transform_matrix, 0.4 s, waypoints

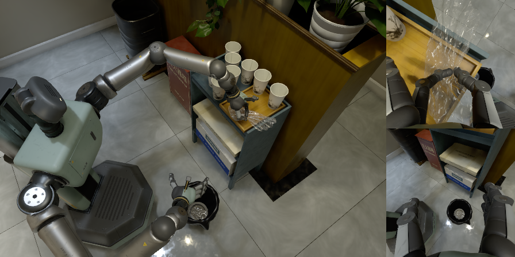R 554 -10 817, -1 81 -59, 100 -4 -7, 126, tips 0 -75 145, 23 74 147, 0 74 147, -23 74 147. L 759 369 810, 50 -9 -86, -28 -96 -6, 0, tips 0 14 146, 23 -104 128, 0 -3 142, -23 -104 128. Camera 665 -398 1859, -12 52 -85, 98 20 -1
right matrix: 0.075 0.997 -0.009 0.554 0.589 -0.037 0.807 -0.010 0.804 -0.065 -0.590 0.817; gripper: 0.126; thumb: 0.000 -0.075 0.145; index: 0.023 0.074 0.147; middle: 0.000 0.074 0.147; ring: -0.023 0.074 0.147
left matrix: 0.823 -0.277 0.496 0.759 -0.267 -0.959 -0.094 0.369 0.502 -0.055 -0.863 0.810; gripper: 0.000; thumb: 0.000 0.014 0.146; index: 0.023 -0.104 0.128; middle: 0.000 -0.003 0.142; ring: -0.023 -0.104 0.128

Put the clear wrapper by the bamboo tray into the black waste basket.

right matrix: 0.074 0.997 -0.008 0.554 0.589 -0.037 0.807 -0.011 0.805 -0.065 -0.590 0.817
left matrix: 0.824 -0.277 0.495 0.732 -0.266 -0.959 -0.094 0.327 0.501 -0.054 -0.864 0.894; thumb: 0.000 0.011 0.145; index: 0.023 -0.105 0.126; middle: 0.000 0.002 0.139; ring: -0.023 -0.106 0.126
